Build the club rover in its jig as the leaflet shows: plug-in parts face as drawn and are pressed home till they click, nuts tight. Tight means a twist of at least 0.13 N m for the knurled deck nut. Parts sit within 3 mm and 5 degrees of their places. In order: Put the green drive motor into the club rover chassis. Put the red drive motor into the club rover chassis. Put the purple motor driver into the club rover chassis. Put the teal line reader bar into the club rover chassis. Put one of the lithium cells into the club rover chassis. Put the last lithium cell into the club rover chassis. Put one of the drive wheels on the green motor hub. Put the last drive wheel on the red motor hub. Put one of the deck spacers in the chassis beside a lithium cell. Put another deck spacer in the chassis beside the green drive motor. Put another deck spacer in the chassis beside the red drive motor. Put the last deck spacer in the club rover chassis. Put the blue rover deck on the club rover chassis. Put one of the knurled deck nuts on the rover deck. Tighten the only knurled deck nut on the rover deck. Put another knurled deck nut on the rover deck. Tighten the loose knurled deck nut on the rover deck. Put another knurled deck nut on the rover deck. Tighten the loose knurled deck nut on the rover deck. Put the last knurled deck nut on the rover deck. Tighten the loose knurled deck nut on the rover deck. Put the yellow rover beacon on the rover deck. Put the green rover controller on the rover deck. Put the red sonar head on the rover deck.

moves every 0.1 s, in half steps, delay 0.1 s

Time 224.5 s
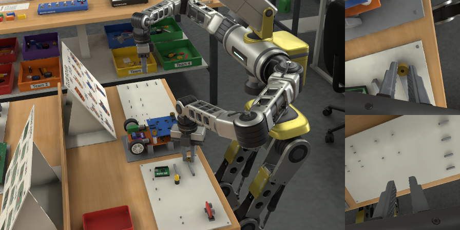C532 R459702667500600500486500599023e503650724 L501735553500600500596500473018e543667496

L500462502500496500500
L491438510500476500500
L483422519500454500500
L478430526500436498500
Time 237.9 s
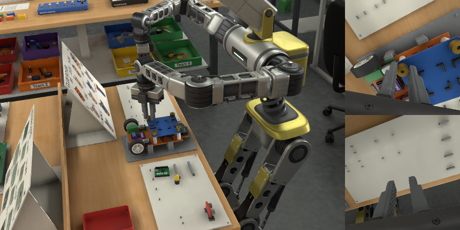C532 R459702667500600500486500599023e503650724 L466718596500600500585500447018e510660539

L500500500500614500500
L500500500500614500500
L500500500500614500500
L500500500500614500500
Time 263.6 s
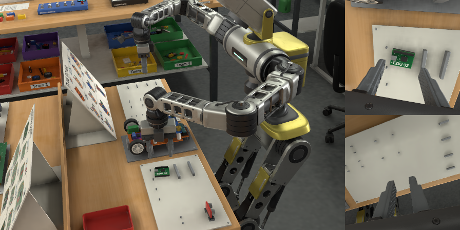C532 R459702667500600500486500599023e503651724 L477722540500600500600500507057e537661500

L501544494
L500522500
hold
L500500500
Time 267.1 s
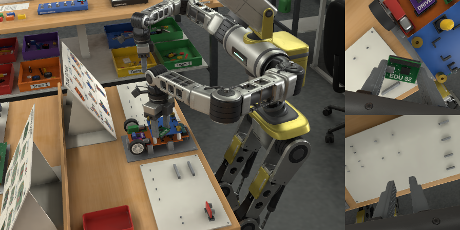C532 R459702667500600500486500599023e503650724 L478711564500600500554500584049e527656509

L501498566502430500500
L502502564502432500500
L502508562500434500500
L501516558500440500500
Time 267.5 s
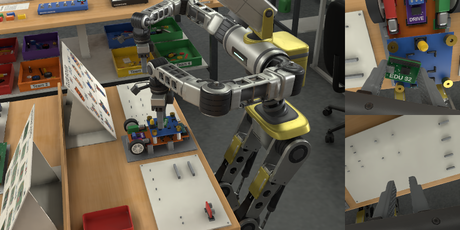C532 R459702667500600500486500599023e503650724 L479711577500600500512500599049e520655518

L501524541500456500500
L501526523500474500500
L500518510
hold
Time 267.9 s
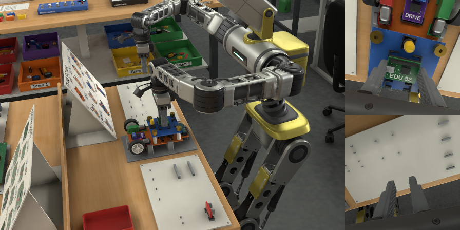C532 R459702667500600500486500599023e503650724 L479716586500600500478500598049e516656524

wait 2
L500502498
L500506498500498500500
L500510498
L500510500500500500500
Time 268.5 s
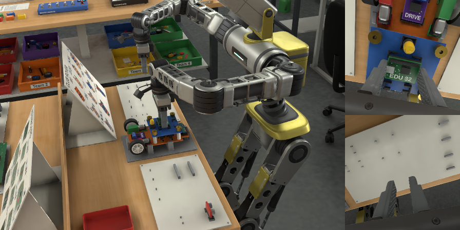C532 R459702667500600500486500599023e503650724 L479717586500600500478500598049e516657524

L500512500
L500512500
hold
hold
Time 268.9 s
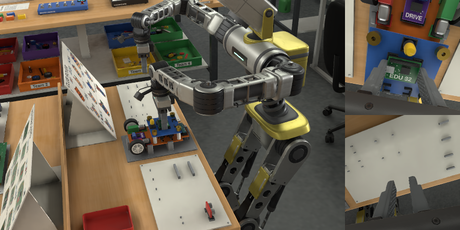C532 R459702667499600500486500599023e503650724 L479719586500600500478500598049e516658524

L500516500
L500524500
L500526500
hold
L500516500
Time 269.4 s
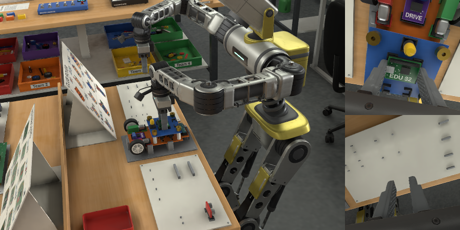C532 R459702667499600500486500599023e503650724 L479719586500600500478500598049e516658525

L500508500
L500506500
hold
hold
hold
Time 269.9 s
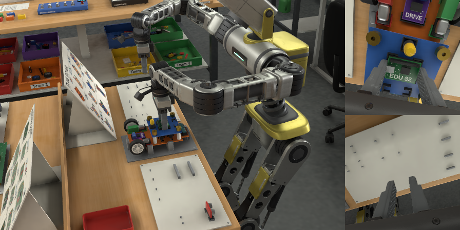C532 R459702667500600500486500599023e503650724 L479719586500600500478500598049e516658525

L500506500500500500511
hold
hold
hold
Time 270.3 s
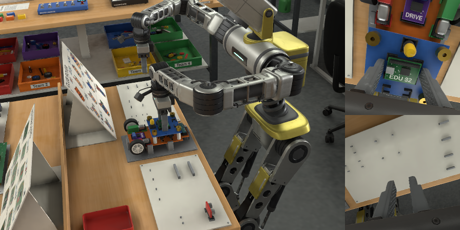C532 R459702667500600500486500599023e503650724 L479719586500600500478500598060e516658525

L500498500
L500482500
L501464494
L511452470
L522452439
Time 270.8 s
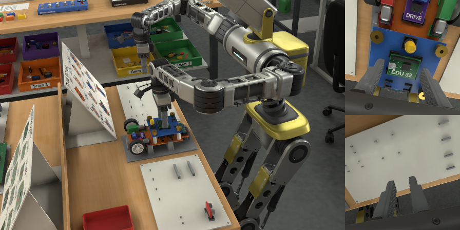C532 R459702667500600500486500599023e503650724 L479715585500600500478500598060e516656524

L532470413
L536492397
L539506392e574500421
L539512392
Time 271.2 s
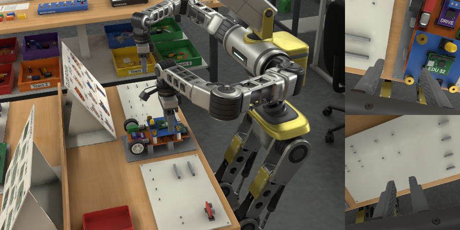C532 R459702667500600500486500599023e503650724 L485709569499600500478500598060e527654510

L539514392
L539516392
L539516394500498498500
L539518394500498498503
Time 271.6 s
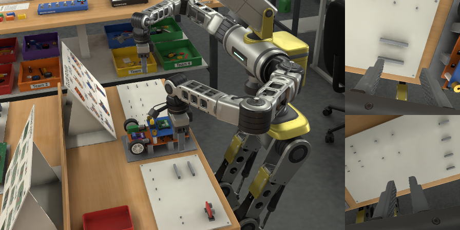C532 R459702667500600500486500599023e503650724 L494712543499600500478500598060e545656495

L539518394
L538518398498500500500
L536518399e578506481
L535520401e571504488
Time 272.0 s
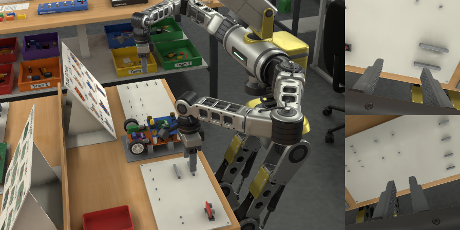C532 R459702667500600500486500599023e503650724 L502716521500600500477500597063e564659487

L535520403
L534520407
L531522409
L530524416
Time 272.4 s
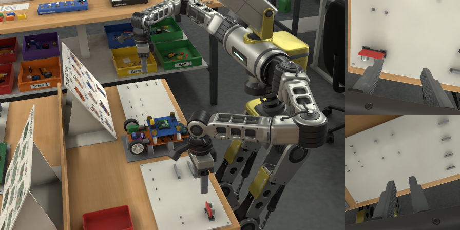C532 R459702667500600500486500599023e503650724 L509721500500600500477500597063e578661485

L523524436500498500500
L516520458
L507512479
hold
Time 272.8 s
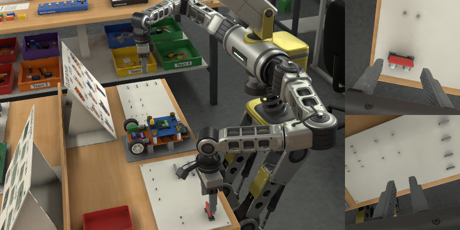C532 R459702667500600500486500599023e503650724 L514725488500600501476499597063e585663485

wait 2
L500500500
L500502500
L500516500
L500530502
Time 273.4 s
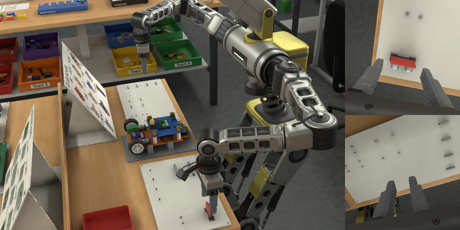C532 R459702667500600500486500599023e503650724 L514725488500600500476500597063e585663485

L500536502
L500530502
L500518500
hold
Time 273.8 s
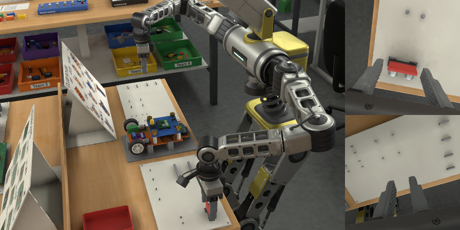C532 R459702667500600500486500599023e503650724 L514732488500600500476500597063e585664485

hold
L500500500500500500460
L500500500500500500460
L500500500500500500460
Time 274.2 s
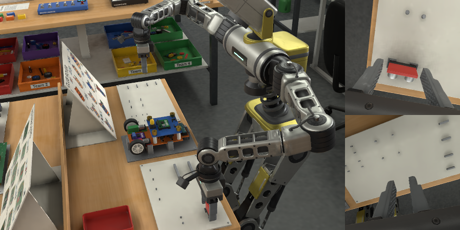C532 R459702667500600500486500599023e503650724 L514733488500600500476500597049e584664485

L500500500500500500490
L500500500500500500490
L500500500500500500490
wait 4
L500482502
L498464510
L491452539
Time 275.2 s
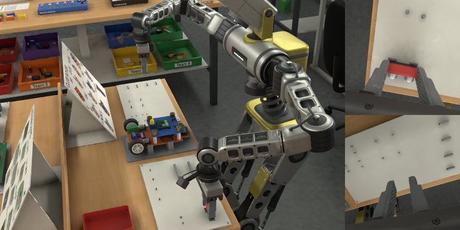C532 R459702667500600500486500599023e503650724 L514732488500600500476500597045e585664485

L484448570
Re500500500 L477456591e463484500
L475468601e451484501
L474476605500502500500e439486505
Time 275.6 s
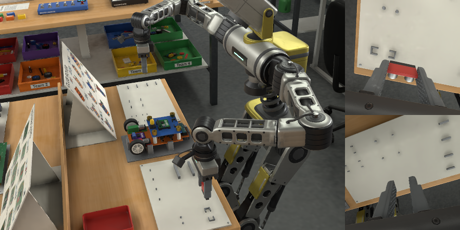C532 R459702667500600500486500599023e503650724 L511722498500600500476500597045e581662485

L473480607
L473482607
L473482607
L475482607
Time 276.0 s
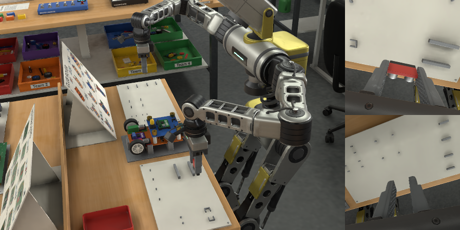C532 R459702667500600500486500599023e503650724 L505717523500600499477500597045e567659486

L473480607e415482530
L474480605e411480541
L474480605e411480549
L473482607
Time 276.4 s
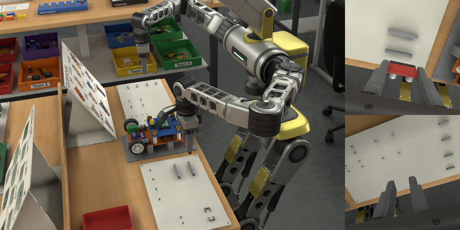C532 R459702667500600500486500599023e503650724 L500713546500600500477500597045e548656493

L473482607
L474482605500502500500
L474486603
L475496599
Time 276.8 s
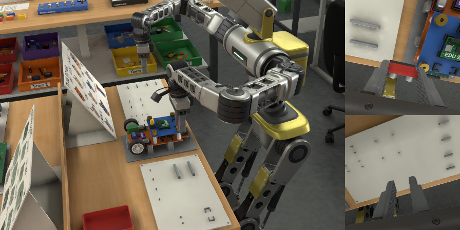C532 R459702667500600500486500599023e503650724 L494709569500600499478501597045e530652507

L477508589
L484522560
L493528531
L497520512
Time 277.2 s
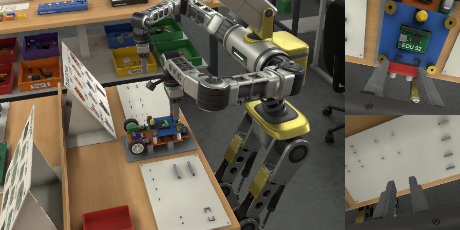C532 R459702667500600500486500599023e503650724 L490710587500600499478501598045e518653521

hold
hold
hold
L502502500
L502504500
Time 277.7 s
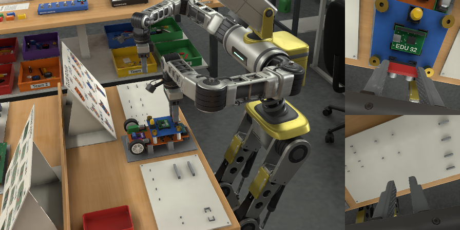C532 R459702667500600500486500599023e503650724 L489713589500600500478500598045e517654522

L502506500
L500510500
L500512500
L500512500
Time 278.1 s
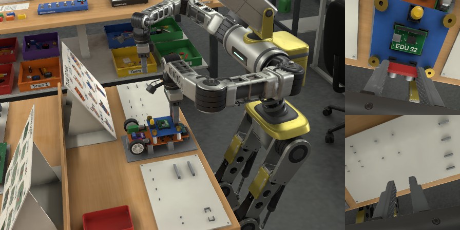C532 R459702667500600500486500599023e503650724 L490714589500600500478500598045e517655522

hold
hold
L500518500
L500526500
L500526500
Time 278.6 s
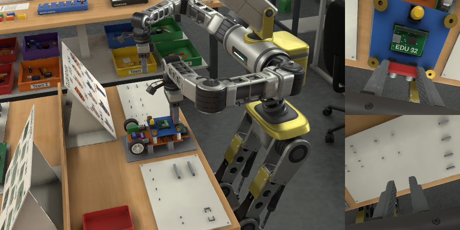C532 R459702667499600500486500599023e503650724 L490715589500600500478500598045e517655522

hold
L500518500
L500510500
L502508500
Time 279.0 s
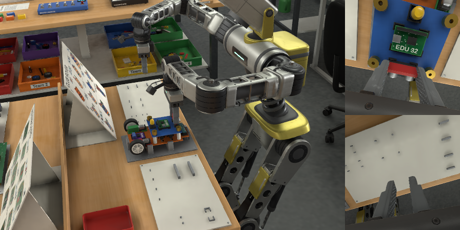C532 R459702667499600500486500599023e503650724 L490715589500600500478500598045e517655522

hold
hold
L502508500500500500510
L502508500500500500509
hold
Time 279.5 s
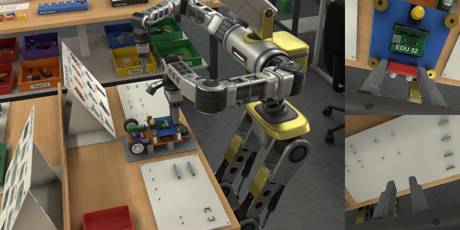C532 R459702667500600500486500599023e503650724 L490715589501600500478500598055e517656522

hold
L498490500
L498474500
L499456485
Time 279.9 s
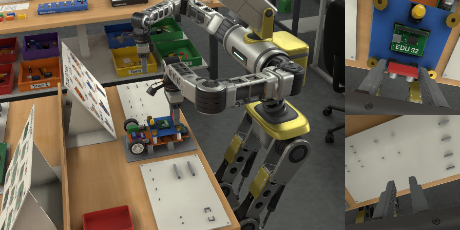C532 R459702667500600500486500599023e503650724 L490716589500600500478500598054e517655522

L499442459e526466467
L497444432
L496458409
L495474396
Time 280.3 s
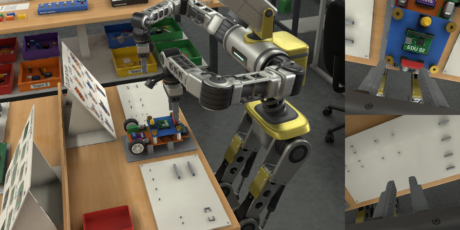C532 R459702667500600500486500599023e503650724 L489704581500600500478500598054e522650516

L496484392
L496490394
L495496398
L497504415
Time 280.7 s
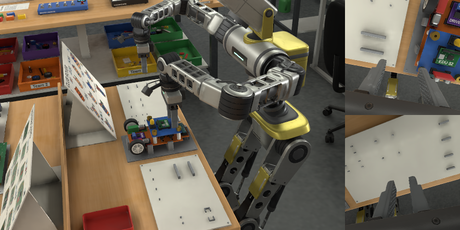C532 R459702667500600500486500599023e503650724 L488700558500600500478500598054e534650503

L499512442
L499514469
L499508487
hold
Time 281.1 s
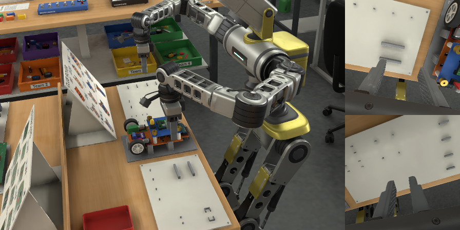C532 R459702667500600500486500599023e503650724 L488701545500600500478500598054e541652497

hold
hold
hold
hold
